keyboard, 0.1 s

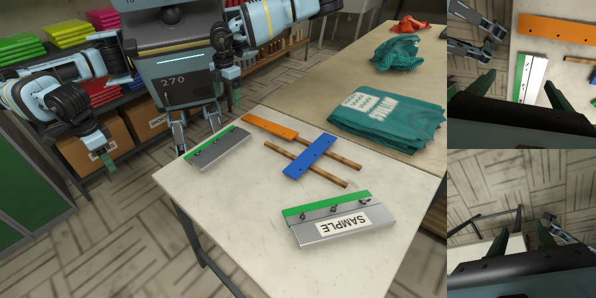R -394 444 475, 0 100 -1, -68 1 73, 55. L -30 413 729, -1 100 -1, 62 -1 -79, 101. Base. Camera 566, -7 67 74, 99 11 0

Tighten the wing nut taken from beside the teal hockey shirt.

L> r5 w3 z9
